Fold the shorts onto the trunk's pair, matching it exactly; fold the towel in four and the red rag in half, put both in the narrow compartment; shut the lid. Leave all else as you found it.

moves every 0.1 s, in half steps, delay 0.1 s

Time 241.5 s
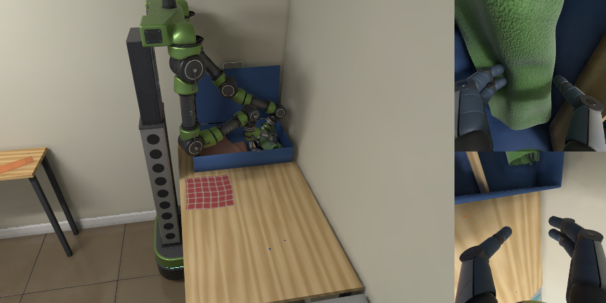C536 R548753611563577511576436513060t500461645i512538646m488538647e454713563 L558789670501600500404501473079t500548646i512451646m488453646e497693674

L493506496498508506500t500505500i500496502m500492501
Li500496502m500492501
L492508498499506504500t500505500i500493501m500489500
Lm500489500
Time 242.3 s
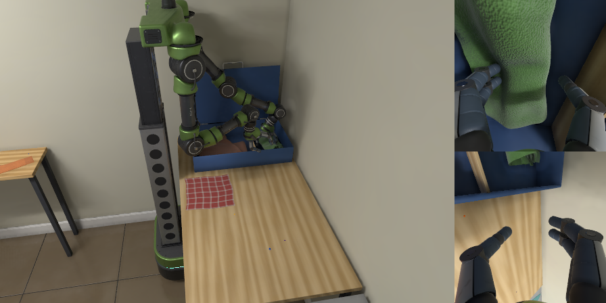C536 R548753611563577511576436513060t500461645i512538646m488538647e454713563 L557788670501600500403501478095t500556646i512444647m488444647e498693674

Lm500495499
hold
Lm500496499
hold
Lm500497500
Li500498500m500498500
hold
L496506501499502504500m500499500
L496498501501504498500
L494486500503506490500i500498501
L494470500505510481500i500499501m500500501
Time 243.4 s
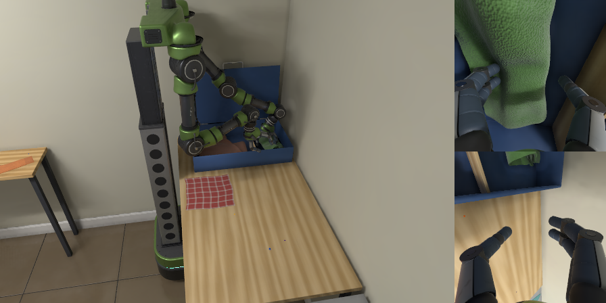C536 R548753611563577511576436513060t500461645i512538646m488538647e454713563 L558788670501600500402501478096t500557646i512444646m488443646e497694674

L494456500507514475500
L494448498507518473500
L494450498507520475500i500498500m500499500
L496458499507522481500t500496500i500502500m500503500
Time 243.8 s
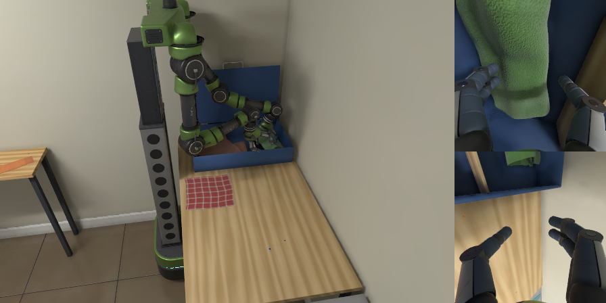C536 R548753611563577511576436513060t500461645i512538646m488538647e454713563 L558783670513599503402513485097t500557646i512442647m488442647e484702673

L500468500508526486500t500499500i500503500
L504474501511530490500
L506478502512534493500t500498500i500501500
L506478502514538493500t500501500i500499500m500500499
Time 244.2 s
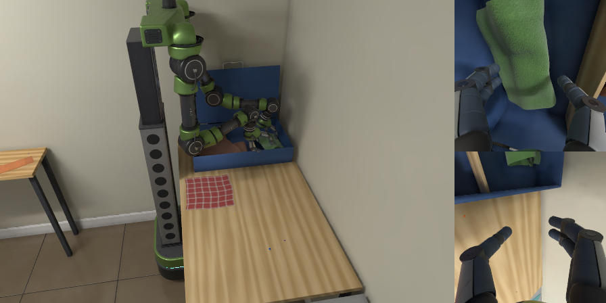C536 R548753611563577511576436513060t500461645i512538646m488538647e454713563 L558777670523597504403523499093t500555646i512444647m488445647e477706672

L506478502514542493500t500499500i500500499m500501500
L506480502516544496500t500495500i500503500m500504500
L508482502516546496500t500500499m500501500
L508486502515546498500t500501500i500502500
